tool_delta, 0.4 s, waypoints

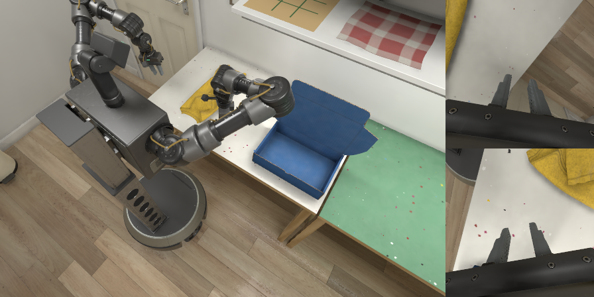R -11 945 730, -5 99 10, -3 -10 99, 34. L -360 948 1044, 15 99 2, -96 14 24, 30. Base. Camera 1060, -1 86 51, 100 1 0

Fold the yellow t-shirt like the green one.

R547538523492507448500 L557421524508508523500 B500500500
